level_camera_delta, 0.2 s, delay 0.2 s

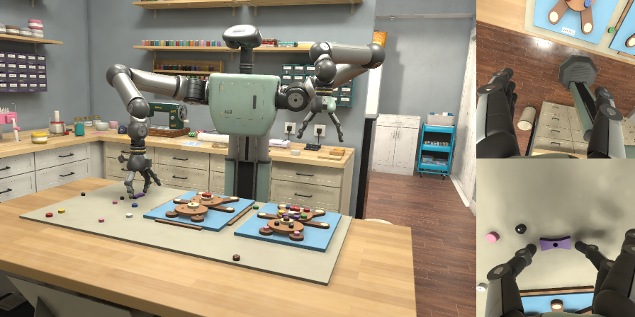R -361 432 1467, 1 100 -1, 41 0 91, 63, tips 0 -41 145, 23 103 129, 0 39 146, -23 102 129. L 310 190 1459, 0 100 0, -98 0 21, 126, tips 0 76 145, 23 -74 147, 0 -74 147, -23 -74 147. Base. Camera 1324, 1 19 98, 100 -4 0

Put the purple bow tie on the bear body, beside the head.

R499507500500500500502t500500500i500499501m500500500r500500500 L500500500 B500500500
